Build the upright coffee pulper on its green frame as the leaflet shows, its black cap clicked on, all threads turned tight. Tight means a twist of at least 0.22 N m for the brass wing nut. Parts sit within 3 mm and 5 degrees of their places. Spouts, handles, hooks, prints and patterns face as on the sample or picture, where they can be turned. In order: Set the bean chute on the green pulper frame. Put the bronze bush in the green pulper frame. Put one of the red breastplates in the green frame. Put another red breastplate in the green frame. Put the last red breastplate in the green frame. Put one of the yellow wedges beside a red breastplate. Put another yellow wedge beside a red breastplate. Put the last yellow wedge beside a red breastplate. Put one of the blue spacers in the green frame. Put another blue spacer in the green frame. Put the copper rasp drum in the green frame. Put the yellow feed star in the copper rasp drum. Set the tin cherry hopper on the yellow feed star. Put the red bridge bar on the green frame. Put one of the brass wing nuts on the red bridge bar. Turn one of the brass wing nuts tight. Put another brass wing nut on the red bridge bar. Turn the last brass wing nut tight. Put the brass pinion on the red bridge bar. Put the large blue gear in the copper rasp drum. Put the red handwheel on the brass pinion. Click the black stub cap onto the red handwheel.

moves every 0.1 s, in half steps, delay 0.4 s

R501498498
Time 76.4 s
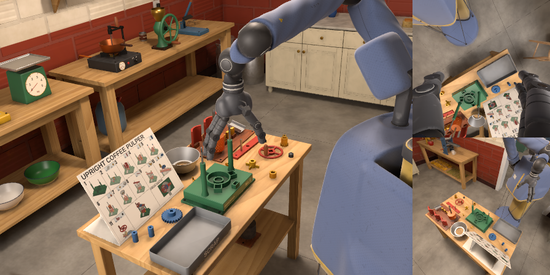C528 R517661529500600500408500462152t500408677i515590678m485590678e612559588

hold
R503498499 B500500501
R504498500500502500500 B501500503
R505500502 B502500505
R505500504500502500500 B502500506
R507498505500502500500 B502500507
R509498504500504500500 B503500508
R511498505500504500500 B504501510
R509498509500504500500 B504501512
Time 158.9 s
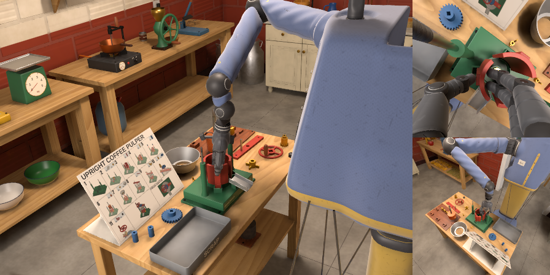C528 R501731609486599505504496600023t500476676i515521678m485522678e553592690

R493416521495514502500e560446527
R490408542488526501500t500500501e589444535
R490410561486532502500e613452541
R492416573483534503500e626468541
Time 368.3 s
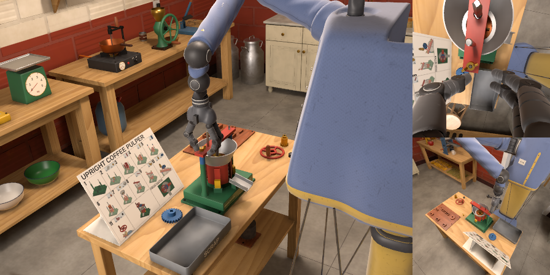C528 R490697593500600500589500455040t500468677i515531678m485531678e537560674

R540498522e539500526
R548500506
R532498497
hold
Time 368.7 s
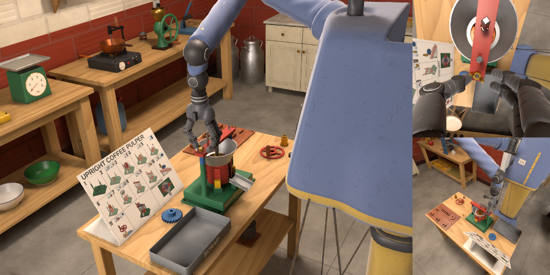C528 R490697600500600500589499455040t500468677i515531678m485531678e542560678

Rt500503500
hold
R503498493t500503499
R515498480t500503499
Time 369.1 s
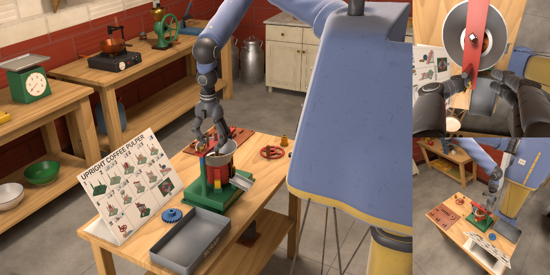C528 R497698602500600500589500455042t500466677i515531678m485531678e548560681

R523498462t500503499
R513498451
R493498447t500504499
R473498457
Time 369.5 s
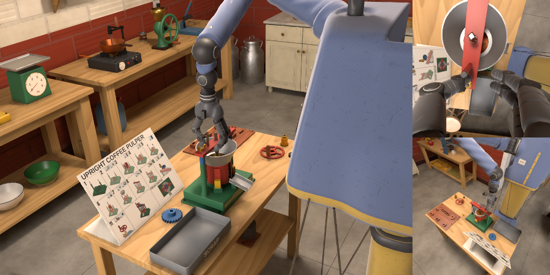C528 R497698601500600500589500455041t500467677i515531678m485531678e548560681

R457498472
R452498499t500498501e491502490
R456498520e508498501
R474498539t500495502e524502515
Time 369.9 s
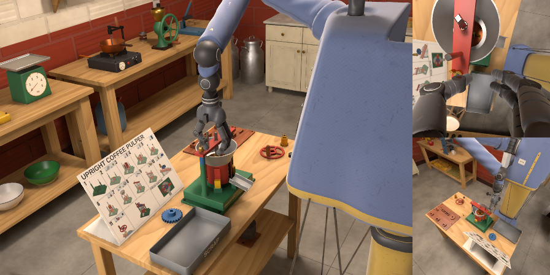C528 R498698592500600500589500455038t500471676i515531678m485531678e542561677

R493498545
R516500542t500495501
R532498532
R545498513t500498500
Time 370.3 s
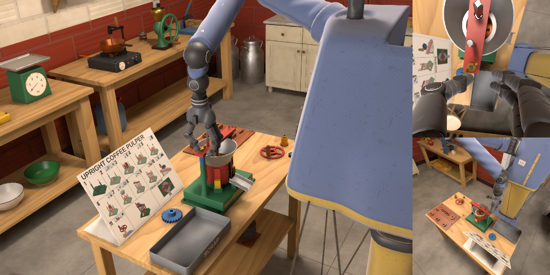C528 R489698594501600500589499455036t500472676i515531678m485531678e538560674

R549498493
R541498472
R526498457t500503499e479498484
R503498449t500505499
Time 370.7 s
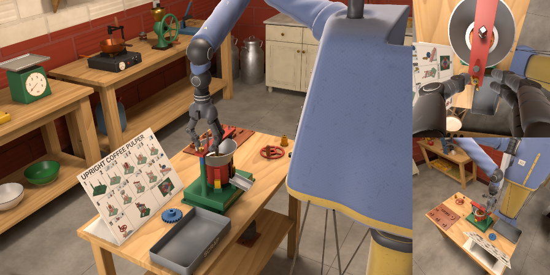C528 R491698601500600499589499455042t500466677i515531678m485531678e546561679

R482498446t500505499
R464498462t500503499
R453498482
R453500508t500499500
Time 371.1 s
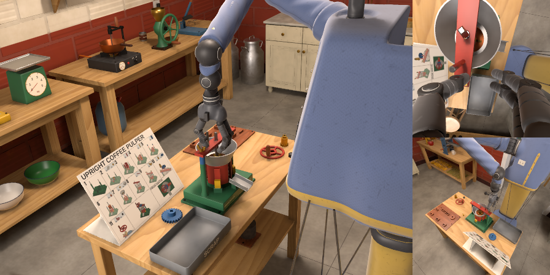C528 R500698597500600500589500454043t500465677i515531678m485531678e546561680

R462500527
R481498542t500497501e528502521
R501498546t500496501e537498525
R522498538
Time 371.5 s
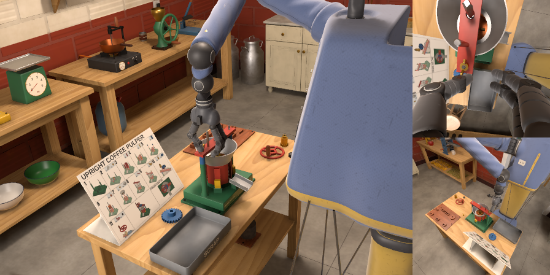C528 R492698591501600500589499455037t500471675i515531678m485531678e538561674

R538498523t500497501
R549498504
R548498486
R535498465t500502500
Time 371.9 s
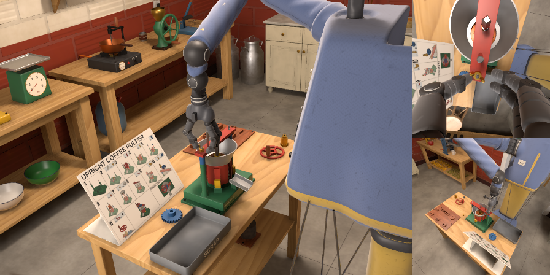C528 R489698600501600500589499455040t500468676i515531678m485531678e542561677

R519498452t500504500
R495498447t500505499e460498471
R474498449e455498467
R457498468t500502499
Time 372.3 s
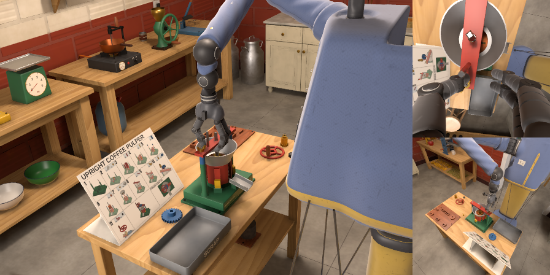C528 R497698601500600500589500455044t500464677i515531678m485531678e548561681

R451500492
R458500516
R469498535t500497501
R489498545t500496501
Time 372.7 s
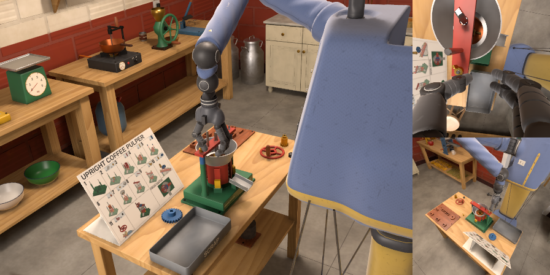C528 R496698591500600500589500455038t500470676i515531678m485531678e540560676

R508498545e540500529
R529498533t500496501
R543498517
R550500496
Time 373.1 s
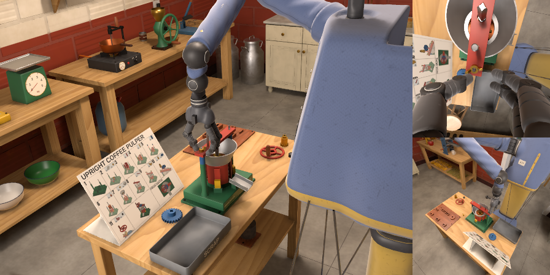C528 R489699594501600500589499455037t500471676i515531678m485531678e539561675

R545498476t500502500
R529500458
R510502448t500505499e465500476
R486502448
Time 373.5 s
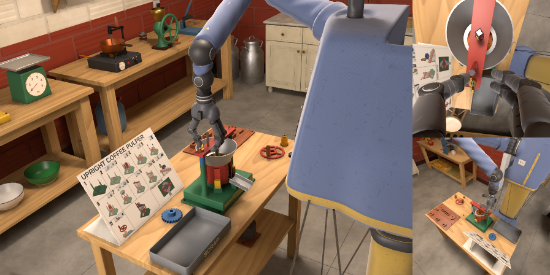C528 R494699602500600500589500455044t500465677i515531678m485531678e547561680

R467502457t500503499
R456500481
R455500504500502500500
R463500519500512500500t500498500
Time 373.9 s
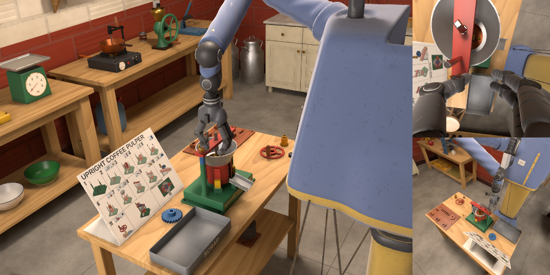C528 R499699594500600500589500454041t500468677i515531678m485531678e544561678

R477500523499522502500t500497501
R491498520499528502500t500495501
R500498520502526501500e516502514
R507498518503524499500t500492502e516500514
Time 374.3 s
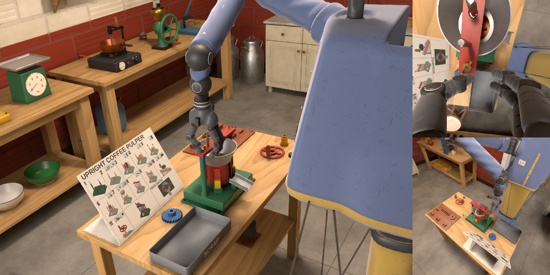C528 R491700592501600500588500453037t500471676i515531678m485531678e537562674

R511498514500524500500t500492502e520504515
R515498511500522500500
R517500510502520501500t500494501
R518500508503516499500
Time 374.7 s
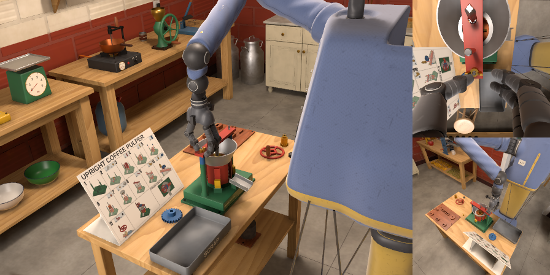C528 R488700596500600500579500438037t500471676i515531678m485531678e539563676

R521500507501512498500
R523500508
R523500508t500501500
Rt500504500
